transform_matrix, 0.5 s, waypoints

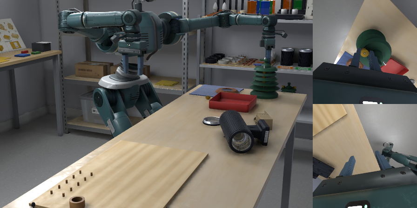R 444 -408 988, 0 0 -100, -99 -17 0, 61. L 522 463 930, 2 1 -100, 66 -75 1, 24. Base. Camera 1691 -1503 1311, -69 67 -27, 70 71 -1
right matrix: 0.165 -0.986 -0.001 0.444 -0.986 -0.165 -0.003 -0.408 0.003 0.002 -1.000 0.988; gripper: 0.061
left matrix: 0.755 0.656 0.023 0.522 0.656 -0.755 0.007 0.463 0.022 0.010 -1.000 0.930; gripper: 0.024
base: 0.000 0.000 0.000

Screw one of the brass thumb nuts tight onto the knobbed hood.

right matrix: 0.166 -0.986 -0.001 0.444 -0.986 -0.166 -0.003 -0.408 0.003 0.002 -1.000 0.989
left matrix: 0.975 0.220 0.016 0.521 0.220 -0.975 -0.001 0.461 0.015 0.005 -1.000 0.929; gripper: 0.014
